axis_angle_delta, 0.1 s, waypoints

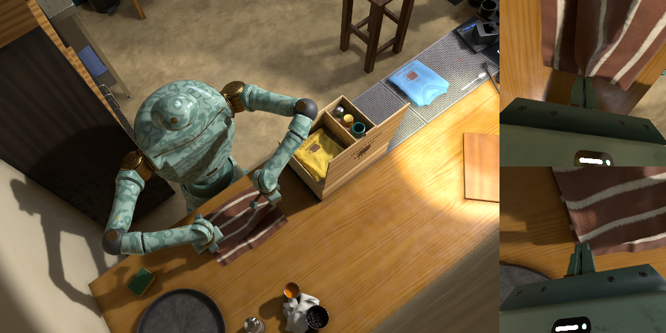R 479 -185 78, -1 1 -100, 3 100 1, 2. L 468 109 71, 0 0 -100, -100 0 0, 2. Base. Camera 1050 -140 1650, -43 15 -89, 59 79 -15

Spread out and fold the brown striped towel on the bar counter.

right position: 1.7 -0.1 -2.4; rotation: 0.20 -0.40 -0.89 2.0; gripper: 0.0
left position: 1.5 -0.1 -2.1; rotation: -0.30 -0.95 -0.09 0.3; gripper: 0.0
base: 0.0 -0.1 0.0
